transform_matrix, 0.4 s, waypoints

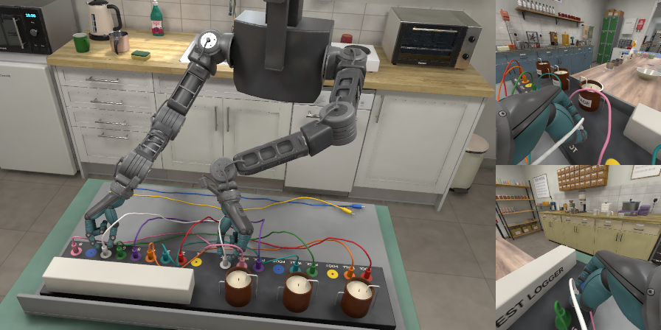R 780 -288 88, 50 28 -82, 51 -86 2, 7, tips 15 31 124, 15 63 125, 7 43 70, -10 40 65. L 714 36 90, 56 -18 -81, -33 -94 -2, 8, tips 15 -30 124, 15 -64 125, 6 -44 74, -10 -40 66. Base. Camera 1387 269 899, -78 -21 -59, -28 96 3
right matrix: 0.695 0.514 0.502 0.780 0.430 -0.858 0.282 -0.288 0.576 0.020 -0.817 0.088; gripper: 0.007; thumb: 0.015 0.031 0.124; index: 0.015 0.063 0.125; middle: 0.007 0.043 0.070; ring: -0.010 0.040 0.065
left matrix: 0.763 -0.329 0.557 0.714 -0.277 -0.944 -0.178 0.036 0.585 -0.018 -0.811 0.090; gripper: 0.008; thumb: 0.015 -0.030 0.124; index: 0.015 -0.064 0.125; middle: 0.006 -0.044 0.074; ring: -0.010 -0.040 0.066
base: 0.000 0.000 0.000

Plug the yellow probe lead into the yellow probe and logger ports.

right matrix: 0.697 0.522 0.493 0.772 0.446 -0.853 0.272 -0.292 0.562 0.030 -0.827 0.120; gripper: 0.010; thumb: 0.015 0.030 0.124; index: 0.015 0.065 0.126; middle: 0.007 0.043 0.073
left matrix: 0.768 -0.337 0.545 0.705 -0.291 -0.941 -0.172 0.038 0.571 -0.027 -0.821 0.121; gripper: 0.000; thumb: 0.016 -0.036 0.123; index: 0.016 -0.059 0.124; middle: 0.006 -0.044 0.073; ring: -0.010 -0.040 0.064
